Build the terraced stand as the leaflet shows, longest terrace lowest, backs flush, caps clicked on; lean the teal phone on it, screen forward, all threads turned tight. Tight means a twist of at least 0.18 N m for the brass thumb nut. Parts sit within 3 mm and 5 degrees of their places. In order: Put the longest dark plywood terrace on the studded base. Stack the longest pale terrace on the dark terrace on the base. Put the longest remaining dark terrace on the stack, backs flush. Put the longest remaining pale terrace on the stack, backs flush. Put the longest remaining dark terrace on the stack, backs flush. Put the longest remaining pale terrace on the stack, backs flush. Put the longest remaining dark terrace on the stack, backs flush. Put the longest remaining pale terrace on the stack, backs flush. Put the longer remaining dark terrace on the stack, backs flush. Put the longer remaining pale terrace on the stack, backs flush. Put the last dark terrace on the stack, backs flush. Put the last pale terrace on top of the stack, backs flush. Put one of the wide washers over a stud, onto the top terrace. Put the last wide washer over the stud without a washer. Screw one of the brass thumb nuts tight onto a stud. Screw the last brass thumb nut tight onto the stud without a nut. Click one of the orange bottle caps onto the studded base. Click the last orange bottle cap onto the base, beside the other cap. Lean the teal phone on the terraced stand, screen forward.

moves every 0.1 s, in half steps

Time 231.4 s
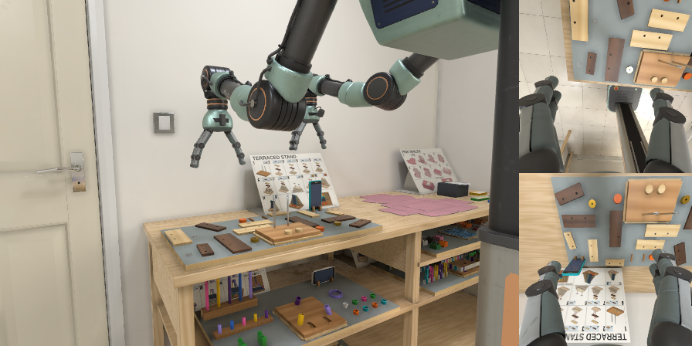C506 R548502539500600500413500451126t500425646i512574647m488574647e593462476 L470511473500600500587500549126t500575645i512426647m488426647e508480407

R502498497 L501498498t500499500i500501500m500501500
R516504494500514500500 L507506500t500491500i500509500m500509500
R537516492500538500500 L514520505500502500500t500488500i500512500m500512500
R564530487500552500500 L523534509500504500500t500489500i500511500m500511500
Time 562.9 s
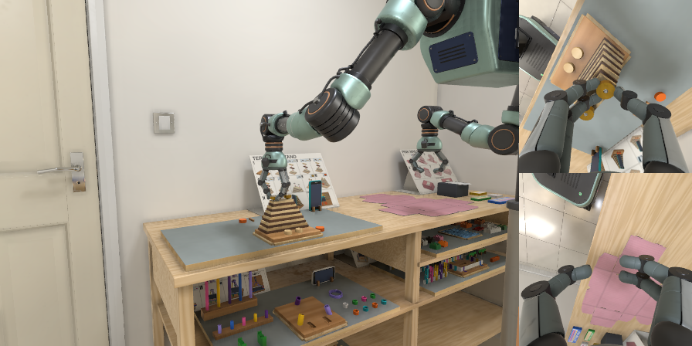C506 R672532555500600500424500566035t500474630i512526631m488525631e696499483 L512542501500600500412500547017t500520645i512484647m488488646e542483427

L501496498500416500500t500502500i500498500m500498500
L503498499500396500500t500503500i500497500m500497500
L503498499500394500500t500503500i500496500m500497500
L503498499500394500500t500505500i500494500m500492500
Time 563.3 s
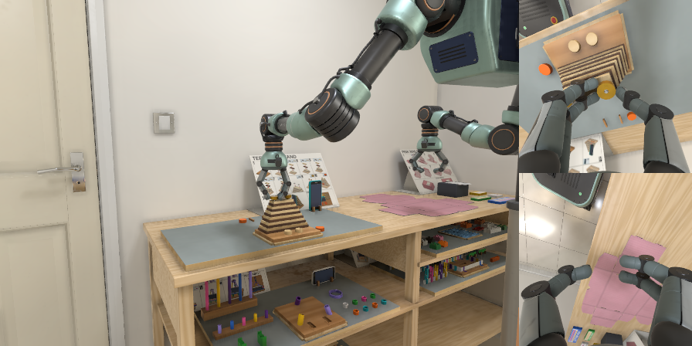C506 R672532555500600500424500566035t500474630i512526631m488525631e696499483 L512542501500600500402500482024t500524645i512481647m488484647e542483427

L503498499500392500500
L503498499500392500500t500501500
L503496499500392500500t500498500
L503498499500392500500i500498500
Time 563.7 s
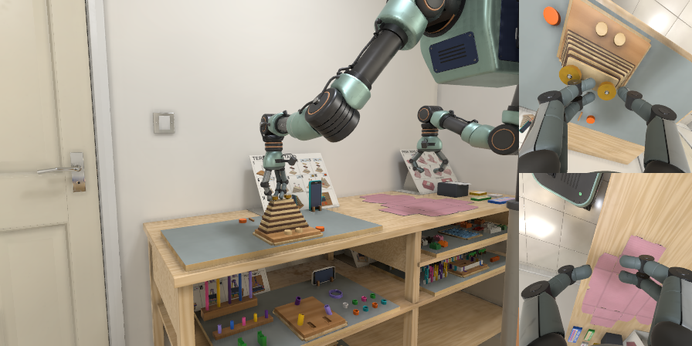C506 R672532555500600500424500566035t500474630i512526631m488525631e696499483 L512542501500600500444500417032t500526645i512477647m488477647e542483427

L503498499500392500500
L501498498499392502500
L501496498499392502500
L503498499500392500500
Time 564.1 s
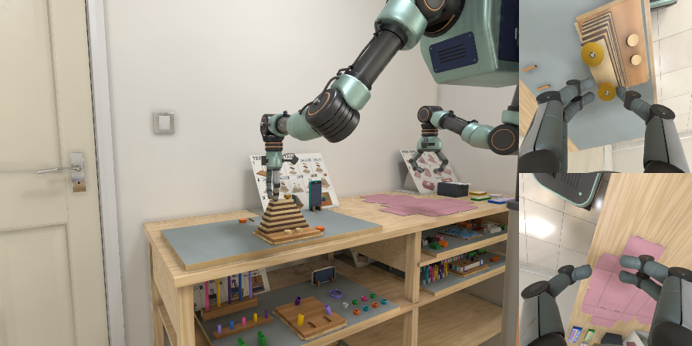C506 R672532555500600500424500566035t500474630i512526631m488525631e696499483 L512542501499600499519500402031t500525645i512476647m488477647e542483428

L503498499500402500500
L503498499500438500500
L504496497500474500500
hold
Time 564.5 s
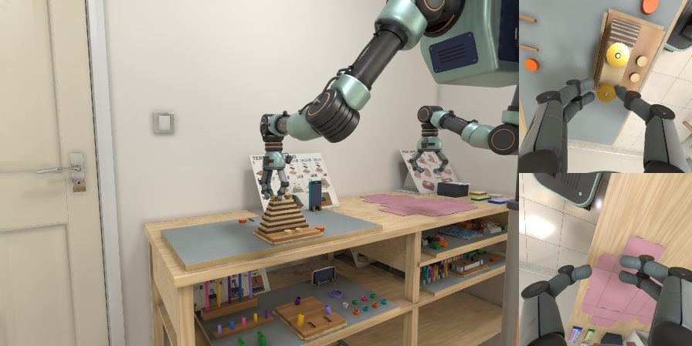C506 R672532555500600500424500566035t500474630i512526631m488525631e696499483 L512542502500600499562499422031t500524645i512476647m488477647e542483428

L501498498
L501498498
Lt500497500i500504500m500503500
L501498498t500494498i500506498m500506498
L500498496t500498500i500503500m500504500
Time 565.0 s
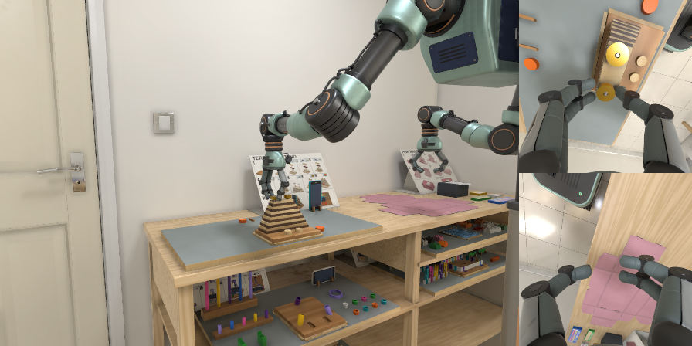C506 R672532555500600500424500566035t500474630i512526631m488525631e696499483 L512542501500600499562499422026t500522645i512479646m488479646e542483428

Lt500501500i500504500m500505500
L499496497t500502501i500503501
Li500504500m500505500
Li500505500m500505500
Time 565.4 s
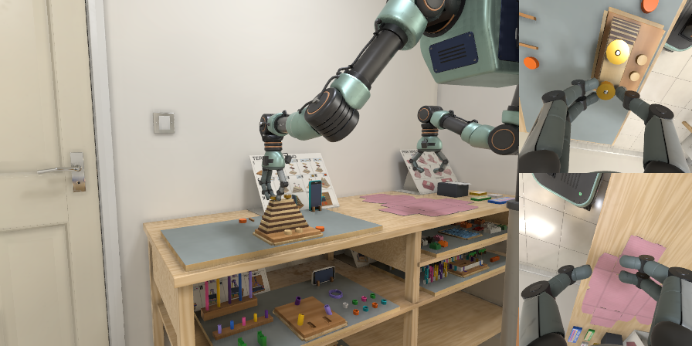C506 R672532555500600500424500566035t500474630i512526631m488525631e696499483 L512542501500600499562499422023t500523645i512483647m488484647e541483427

L503498499i500505500m500505500
Lt500499500i500501500m500502500
Lt500487496i500509496m500509496
Lt500476490i500517492m500518492
Lt500471485i500522489m500523488
Lt500472486
Li500523489m500523489
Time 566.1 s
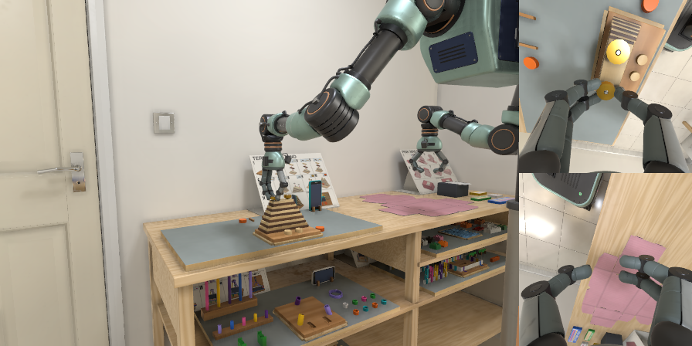C506 R672532555500600500424500566035t500474630i512526631m488525631e696499483 L511542501500600499562499422016t500520644i512486646m488487646e541483427

hold
hold
L503496499502512501500
L503496499502524501500
L503496499500528500500
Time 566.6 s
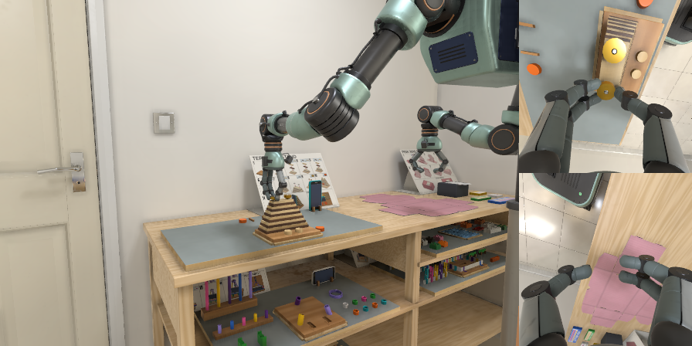C506 R672532555500600500424500566035t500474630i512526631m488525631e696499483 L511542501500600500553500415016t500520644i512486646m488488646e541483427

L503496499500526500500
L504496500500516500500
hold
L505496498500502500500
L504496497
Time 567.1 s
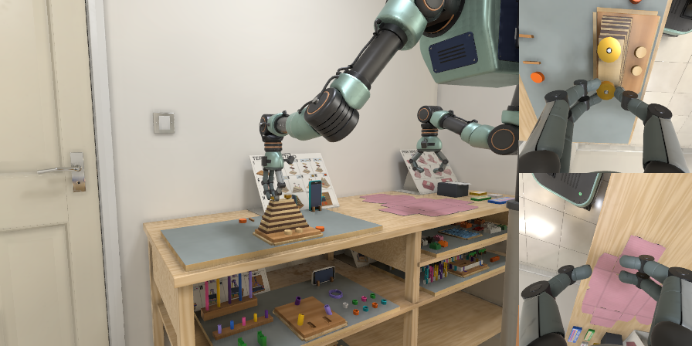C506 R672532555500600500424500566035t500474630i512526631m488525631e696499483 L511542501500600500545500411016t500520644i512486646m488488646e541483427

L504496497500504500500
L504496497500512500500
L504496497500520500500
L504496497500516500500
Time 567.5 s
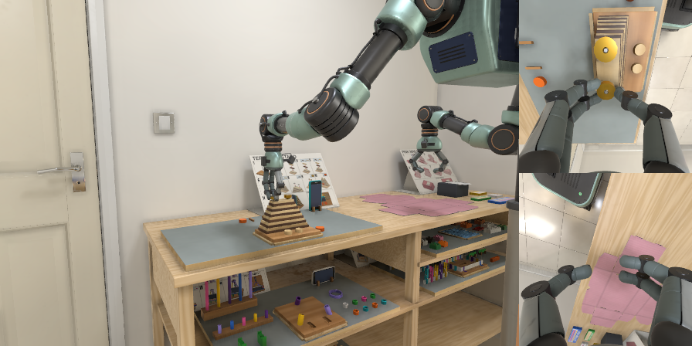C506 R672532555500600500424500566035t500474630i512526631m488525631e696499483 L511542501500600500537500407016t500520644i512486646m488488646e541483427

hold
Li500524489m500521490
hold
L504496497500504500500
L504496497499516502500
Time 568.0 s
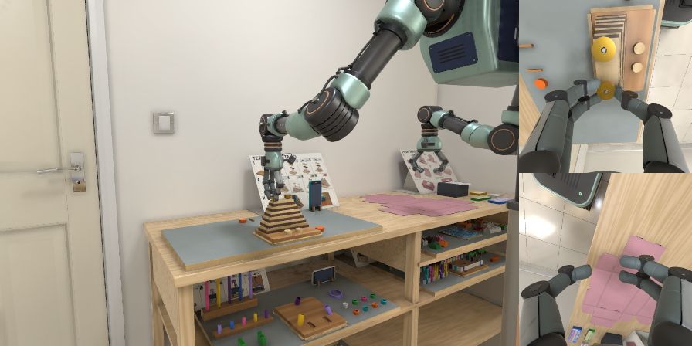C506 R672532555500600500424500566035t500474630i512526631m488525631e696499483 L511542501500600500534500406016t500520644i512485646m488489646e541483427

L504496497499526502500
L505496498500520500500
hold
L504496497
hold
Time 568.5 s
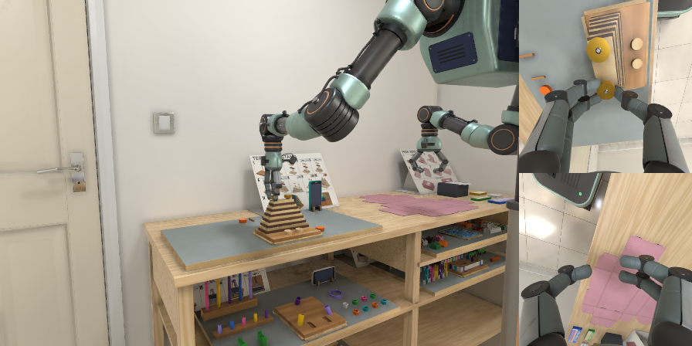C506 R672532555500600500424500566035t500474630i512526631m488525631e696499483 L511542501500600500524500403016t500520644i512485646m488489646e541483427

Lt500479491i500519492m500516493
L504496497500496500500t500493498i500507498m500505498
L504496497500492500500t500501500i500499500m500499500
Lt500502500i500498500m500498500
L504498497498498499500t500503500i500498500m500498500
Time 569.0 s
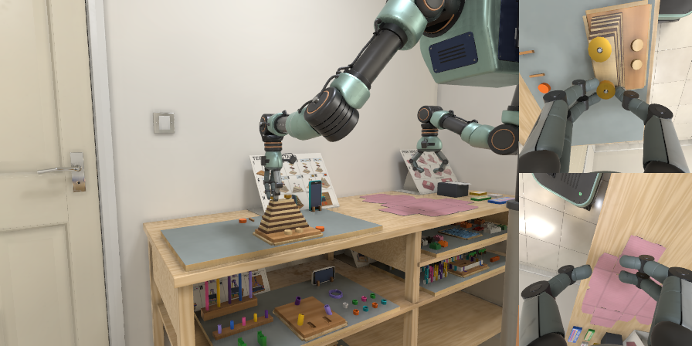C506 R672532555500600500424500566035t500474630i512526631m488525631e696499483 L511542501500600500528500404020t500522645i512483647m488486646e541483427

Lt500504500i500497500m500497500
L504498500t500502499i500498499m500497499
Lt500499499i500498499
Lt500497500
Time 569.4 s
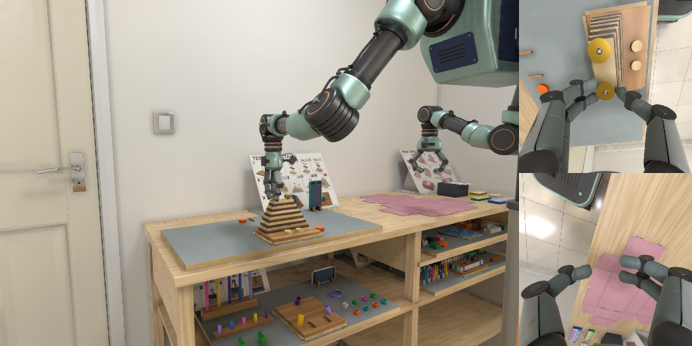C506 R672532555500600500424500566035t500474630i512526631m488525631e696499483 L512542501500600499528499404026t500524644i512480646m488483646e541483427

L503494499
L504478500
L512464503t500501500i500496500m500496500
L537470515t500503501m500494501
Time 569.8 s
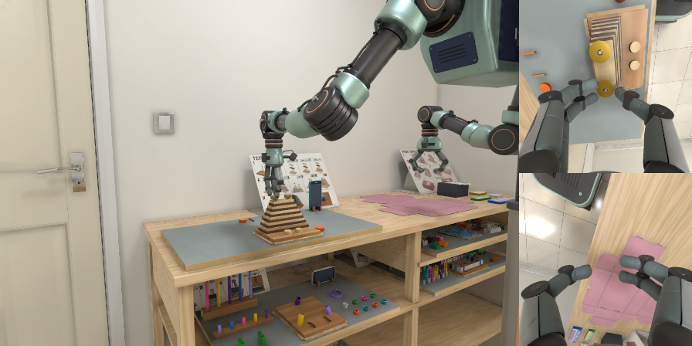C506 R672532555500600500424500566035t500474630i512526631m488525631e696499483 L513539502500600500528500404025t500522644i512479646m488481646e540482427

L558488527501502503500
L558498527501504503500
L544500519502504501500t500501500m500498500
L524500509t500501500
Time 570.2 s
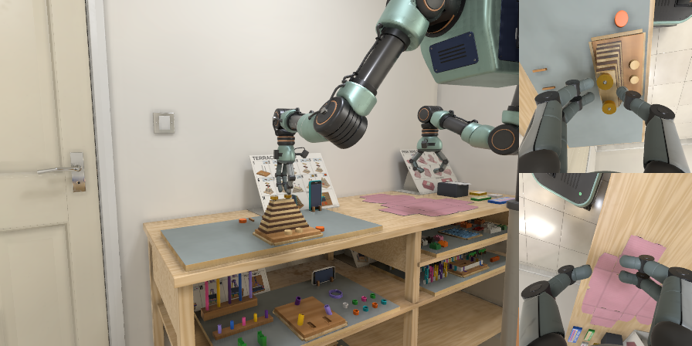C506 R672532555500600500424500566035t500474630i512526631m488525631e696499483 L523538507499600500526501403032t500525645i512476646m488476646e548488431

hold
hold
hold
hold
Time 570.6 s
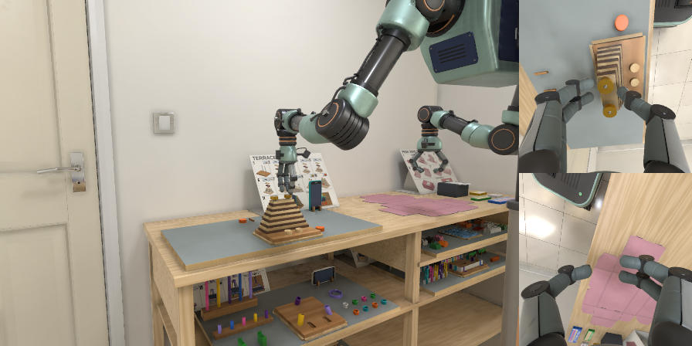C506 R672532555500600500424500566035t500474630i512526631m488525631e696499483 L524538507499600501526501403033t500525645i512476646m488476646e549488431

hold
L503502499
L501506498
L501512498
